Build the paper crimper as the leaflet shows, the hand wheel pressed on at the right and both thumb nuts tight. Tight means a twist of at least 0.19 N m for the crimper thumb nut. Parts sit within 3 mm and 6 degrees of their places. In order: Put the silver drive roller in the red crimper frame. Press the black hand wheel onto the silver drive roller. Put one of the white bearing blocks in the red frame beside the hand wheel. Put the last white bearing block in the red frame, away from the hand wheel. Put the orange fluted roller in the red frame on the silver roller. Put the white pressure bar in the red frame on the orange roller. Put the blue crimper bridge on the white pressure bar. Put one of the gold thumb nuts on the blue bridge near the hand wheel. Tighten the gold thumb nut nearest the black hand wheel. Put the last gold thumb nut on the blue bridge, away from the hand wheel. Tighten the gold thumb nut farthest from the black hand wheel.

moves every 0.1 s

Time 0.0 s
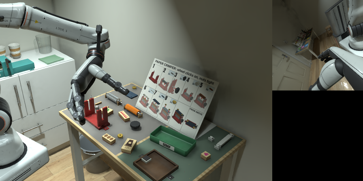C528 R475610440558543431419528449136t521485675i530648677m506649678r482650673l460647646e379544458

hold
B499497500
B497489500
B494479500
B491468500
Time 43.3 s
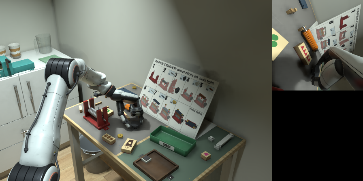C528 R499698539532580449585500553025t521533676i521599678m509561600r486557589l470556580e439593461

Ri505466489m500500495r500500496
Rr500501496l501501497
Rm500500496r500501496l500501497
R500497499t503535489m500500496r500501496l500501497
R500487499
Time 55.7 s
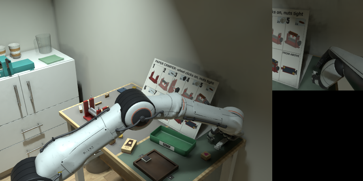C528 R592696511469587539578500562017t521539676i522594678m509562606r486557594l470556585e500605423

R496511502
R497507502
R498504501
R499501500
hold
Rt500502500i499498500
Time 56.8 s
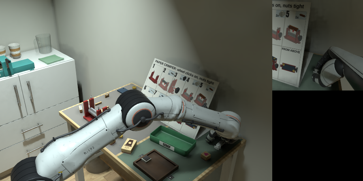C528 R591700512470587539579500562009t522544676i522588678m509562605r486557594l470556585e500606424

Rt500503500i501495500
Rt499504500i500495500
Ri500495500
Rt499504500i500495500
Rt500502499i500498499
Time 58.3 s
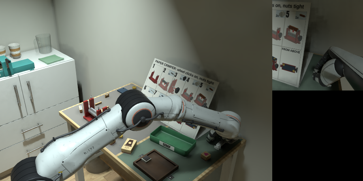C528 R591700512470587539579500562004t521547676i522582678m509563596r486558585l470558577e500606424

R499475500
R499468499t501504499i501497499m500500499r500501499
R498467499
R498466500500499500500t501505499i500496499m500500498l500500499
R496466501t501506499i500495499m500500497r500501498l500501498
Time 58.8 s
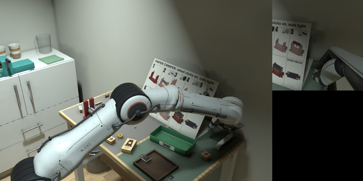C528 R591683512470587539578499562003t522548676i523582678m509563594r486559584l469558576e497600422

R493467501500498500500t501507498i501493498m500501496r500501497l500501497
R490467502500496500500t501507498r500501497
R487469502500495500500t501508498i501491497m500501497r500501497l500501498
R482471504500494501500r499502498
R474474506500491501500
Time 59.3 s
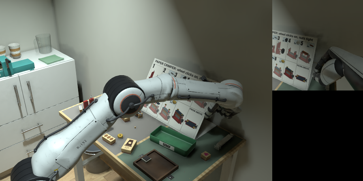C528 R584666514467587537573499568003t522548676i523582678m509564590r486561580l469560573e492593421

R467476508500488500500t501509498l501500499
R459482510499485500500
R452487512499482501500
R448494513500481501500
R448498512500481501500
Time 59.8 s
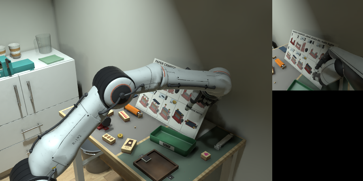C528 R559660519458588525550499587003t522548676i523582678m509564590r485561580l469559572e485587422

R448500513500481501500
R448501513500481501500
R447501513500481502500
R448501513500481502500
R448500513500482501500
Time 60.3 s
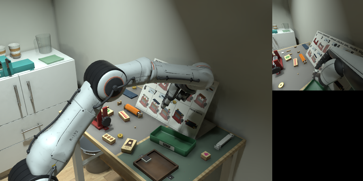C528 R531660525452587509518500598003t522548676i523582678m509564590r485561580l469559572e479584426

R448500513500482501500
R448501513500481501500
R447502513499481501500
R447501513499482501500
R447501513500482501500
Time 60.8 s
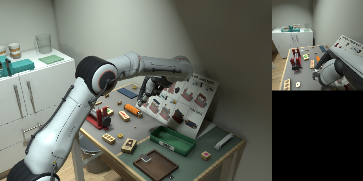C528 R503661532453588492484501599003t522548676i523582678m509564590r485561580l469559572e473582433

R447501513500481501500
R447501513500481502500
R446501513500482502500
R446501513500482501500
R447501513500482501500
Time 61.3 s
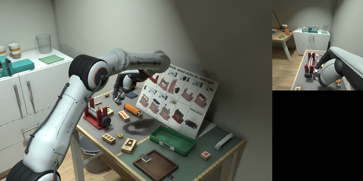C528 R475662538458587476452501588003t522548676i523582678m509564590r485561580l469559572e465585442

R449503512500482501500
R458507509500486501500
R469512507500490501500
R483517503500494501500
R494517501t501505499i501495499r500500499
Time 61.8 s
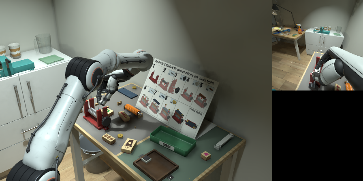C528 R458667542463587467435501576003t522548676i523582678m509564590r485561580l469559572e460590451

R500512499t501507498i501494498
R501507498t501504499i500497499m500499500r500500501l500500501
Rt501503499m500499502r500499502l501499502
R500501499m500499504r500499503l501499503
Rr500499503l501499503
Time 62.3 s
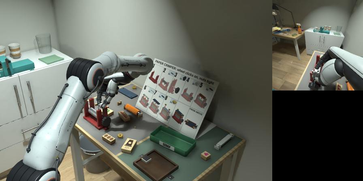C528 R458671542463587468435500576004t522548676i522583678m509563592r486560582l469558575e461591451

hold
hold
Rm500499502
R501499498
hold
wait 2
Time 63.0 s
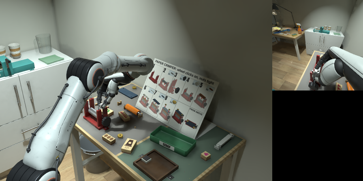C528 R458671541463587468435500576003t522548676i522583678m510562595r486560584l469558576e461591451

R500499499500499500500
R500500499500498501500
R500502499501497501500
R500504499
R500505499
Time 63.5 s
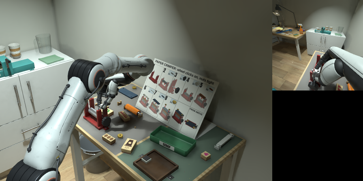C528 R458673541463587467433499574003t522548676i522583678m510562595r486560584l469558576e461592452

R500508499
R500513499
R500517499
R500517499
R500513499
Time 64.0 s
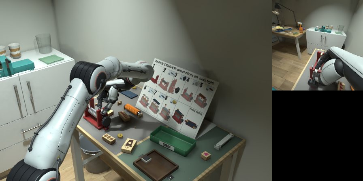C528 R458681542463587467433499574003t522548676i522583678m510562595r486560584l469558576e462595454

R500508499
R500505498
R500502498
hold
R500499499
hold
Rt499502499i500497499
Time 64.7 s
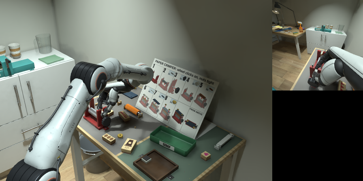C528 R458683542463587467433499574003t522548676i522583678m510562595r486560584l469558576e462595455

Rt500501500i500499500
Rt500499500i500501500
Ri500502500
Rt501498500i500502500
Rt500498500
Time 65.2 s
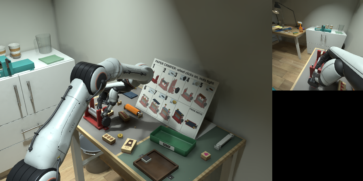C528 R458683542463587467433499574005t522547676i523584678m510562595r486560584l469558576e462595455

Rt500498500
Rt500498500
R501497499t500498500
R501486498
R500472498
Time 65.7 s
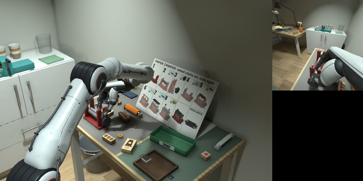C528 R459682542463587467433499574007t522545676i523585678m510562595r486560584l469558576e462595454

R500461498t499501500i499503500m500500503r500499503l501498503
R500457498l501498504
R501461498m499500503l501498504
R500470499t500500501m499500503r500500503l501498504
R500484499i500501500m499500503l501499503
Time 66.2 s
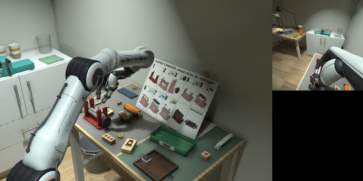C528 R459661541463587468433499574008t521545676i522587678m509562599r486559588l470555581e460589450

Rm500500503r500500503l501500503
Rm500500503r500500503
Rm500500503r500500503l500501502
Rm500500503r500499502
Rr500499502 B500505500
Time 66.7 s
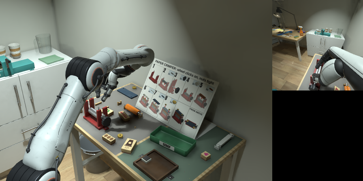C528 R459660541463587467433499574009t521545677i522588678m509562604r486558592l470555584e460589450

Rm500500502 B501513500
B502523500
B502531500
B502539500
B503547500
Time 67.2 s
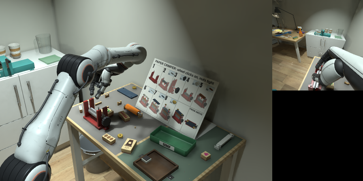C528 R448660549463587467433499574009t521545677i522588678m509562606r486558593l470556585e450589458

B504554500
B504559500
B504563500
B505566500
B505569500
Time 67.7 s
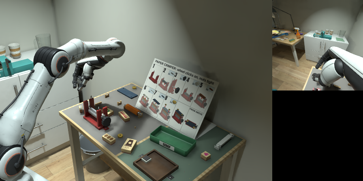C528 R422660569463587467433499574009t521545677i522588678m509562606r486558593l470556585e424589478

B505570500
B504569500
B504567500
B504563500
B505559500
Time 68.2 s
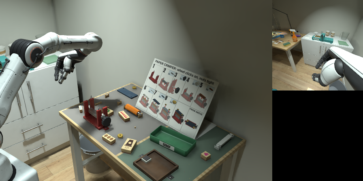C528 R395660589463587467433499574009t521545677i522588678m509562606r486558593l470556585e394589500

B504553500
B503547500
B503540500
B502532500
B501524500
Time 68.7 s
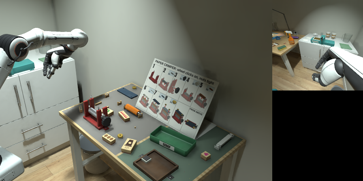C528 R373660606463587467433499574009t521545677i522588678m509562606r486558594l470556585e375589515

B501514500
hold
hold
hold
hold
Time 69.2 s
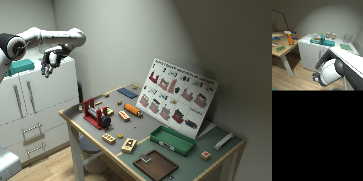C528 R371660608463587467433499574009t521545677i522588678m509562606r486558594l470556585e372589517

R500499499
R504500498499503497500t500494500i499505500
R508502497498507494500t500492500i499508500
R511502496497510492500
R514503495496512490500
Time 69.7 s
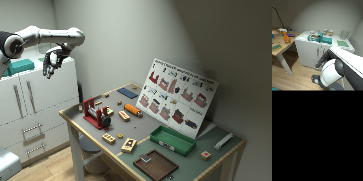C528 R373661607466588467440507580019t521538677i521595678m509562606r486558594l470556585e371586514

R516504495496513489500i500501500
R516504495496513488500
R515504495496514488500
R515503496496514488500
R515504496496513488500
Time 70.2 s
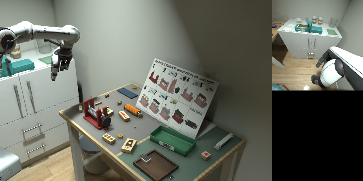C528 R382664606475591467463522590020t521537677i522596678m509562606r486558594l470556585e367579508

R515504496496513488500
R515504495495513487500
R515504495495513487500
R515505496495513488500
R515505496496513488500
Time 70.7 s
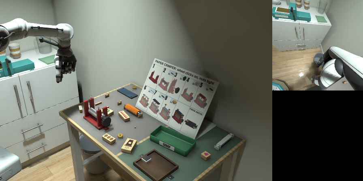C528 R391667604486592464493536593020t521537677i522596678m509562606r486558594l470556585e363575505

R515505496495512488500
R515504496495512488500
R515505497495513487500
R515505497495513487500
R515505496495513488500
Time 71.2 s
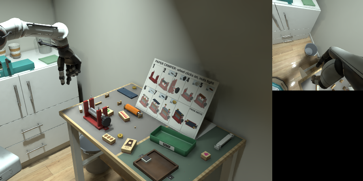C528 R401670602496590457528542586020t521537677i522596678m509562606r486558594l470556585e360575506

R516505496495513488500
R516505496495513488500
R516505497495513488500
R516506497495513487500
R515506497494512488500
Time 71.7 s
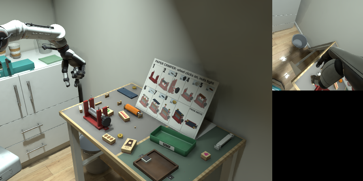C528 R410673600503587450557539572020t521537677i522596678m509562606r486558594l470556585e359579511

R516506496494513488500
R516506496494513488500
R516506496494513488500
R516506497494513488500
R516506496494513488500
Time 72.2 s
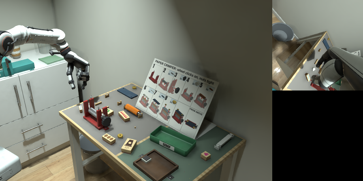C528 R419676599506581441581530550020t521537677i522596678m509562606r486558594l470556585e360587520

R516506496494513488500
R516507496494513488500
R517507496494513489500
R517507496494513489500
R517506496493513489500
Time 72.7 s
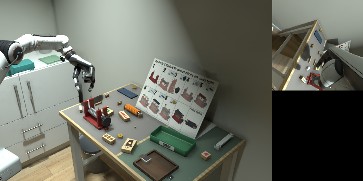C528 R428679597507574433596515526020t521537677i522596678m509562606r486558594l470556585e363602531

R515506496494512490500
R513506496495511491500
R510505496495509493500
R507504497496506495500
R504502497498503497500
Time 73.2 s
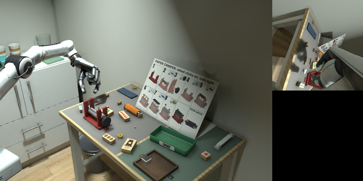C528 R434681596504568427600502508020t521537677i522596678m509562606r486558594l470556585e367621539

R502501497498502498500
hold
hold
hold
hold
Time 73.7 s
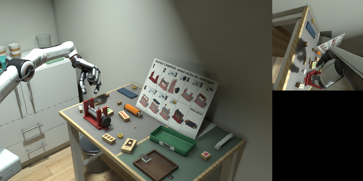C528 R435682595504567426600499505020t521537677i522596678m509562606r486558594l470556585e367625540

R501509494
R502519490
R502524488
R501524488
R501522489
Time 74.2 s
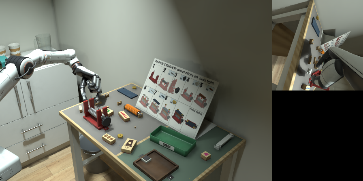C528 R436693590504566425600500505020t521537677i522596678m509562606r486558594l470556585e368621538

R501519490501500500500
R500516492
R500513493
R500508495
R500504497
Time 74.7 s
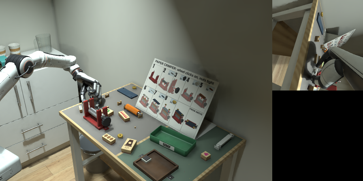C528 R436701587504567425600500505020t521537677i522596678m509562606r486558594l470556585e368619537

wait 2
Rt500504500i499497500
Rt500506500i500495500
Rt500506500i500495500
Rt500506500i500494500
Rt500505500i500494500
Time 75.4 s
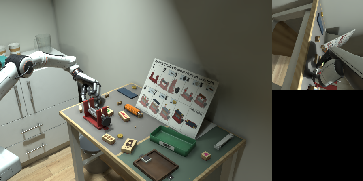C528 R436701587504567426600500505011t521543677i522590678m509562606r486558594l470556585e368619537

Rt500505500i500494500
Rt500501500i500498500
Rt501505498i501495498m500500499r500500499l500500499
Rt501508497i501492497m500500496r500500496l501500496
Rt501511497i501490497m500499495
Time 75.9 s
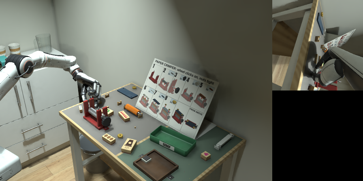C528 R436701587504567426600500505006t521547676i522586678m509562604r486557592l470556583e368619537

Rt501507498i501495498m500500495r500500496l501501496
Rt500503500i500498500m500500495r500500496l501501496
Rm500500495r500501496
Rm500500496r500501497l500501497
Rm500500497r499502498
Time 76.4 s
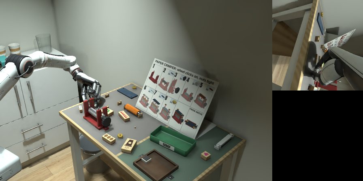C528 R436701587504567426600500505003t521548677i522584678m509562597r486558586l470557578e368619537

R500498498
R500492498
R500485499
R500477499
R501473500502500501500
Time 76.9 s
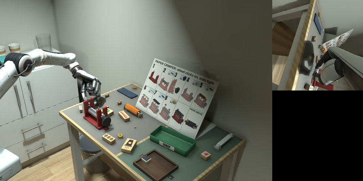C528 R436695587504567426600500505005t521548677i522585678m509562595r486559585l469558576e368616536

R506478502507499502500
R512488504512498503500
R515495505516497504500t501504499
R516496506518497504500t501505498i501496498m500500499r500500499
R515496506518497504500t501506498i501494498m500501497r500501498l500501498
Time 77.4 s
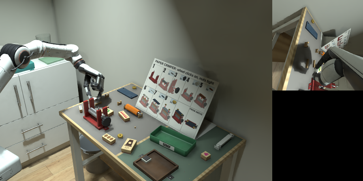C528 R441690591503580439600504509005t521547677i522586678m509562595r486559585l469558576e370603529

R516497506519496504500t501507498m500501496r500501497l500501497
R516498506520496504500t501508498i501493498m500501496r500501497
R516498506519497504500i501492498r500501497l500501498
R516498506519497504500m500500498
R516498506520497504500
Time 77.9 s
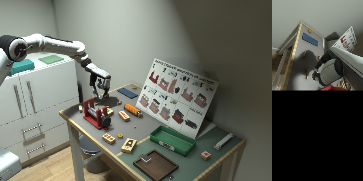C528 R450690597498596471598508518005t521548676i522585678m510564590r486560580l469559573e373591518

R516498505520497504500t501508498r500501499
R516499505519496504500
R516499506519496504500
R517499506519497505500
R517499505519497505500
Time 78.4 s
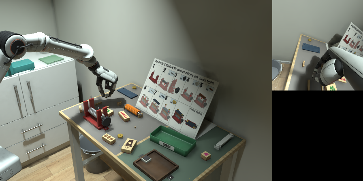C528 R458690602490599503596509528005t521548676i522585678m510563589r486561580l469560573e377584508

R516500505519497504500
R513500504516498503500
R510499503512499502500
R508500503510499502500
R509500502510499502500
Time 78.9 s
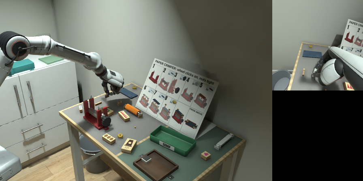C528 R464690606483595527594507534005t521548676i522585678m510563589r486561580l469560573e382584504

R508501502510498502500
R508501502510498502500
R508501503509498503500
R508501503509499503500
R508501503510499502500
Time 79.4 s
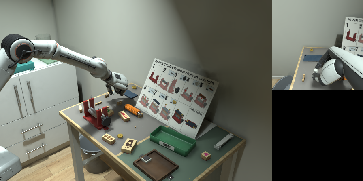C528 R468690609478588541592506538005t521548676i522585678m510563589r486561580l469560573e387586502

R508501502510499502500
R508501502509498502500
R508501503510498502500
R510503504512498503500
R511506505513498503500
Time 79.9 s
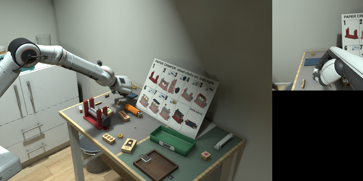C528 R472691611473580553591503542005t521548676i522585678m510563589r486561580l469560573e393591501

R509511504510499502500
R504514501
R500512500
R500507500
hold
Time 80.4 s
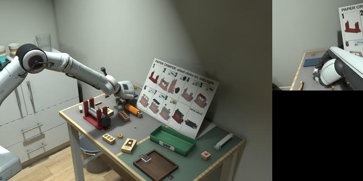C528 R475697613470573561590501544005t521548676i522585678m510563589r486561580l469560573e398597503

hold
R499499499
hold
hold
R499501500500499500500
R499503500500497500500
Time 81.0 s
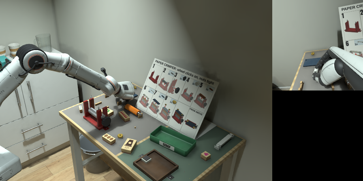C528 R475697613470573561590500544005t521548676i522585678m510563589r486561580l469560573e398597503

R500504500500497500500
R500504499500497499500
R500503499500497499500
R499503500500497500500
R499502500500498500500
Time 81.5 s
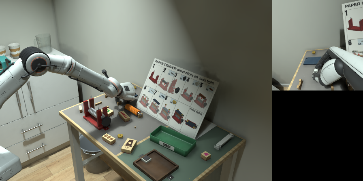C528 R475700613467574559587500549005t521548676i522585678m510563589r486561580l469560573e400600503

R499502500
Rt501507498i501493498
hold
Rt501508498i501492498
hold
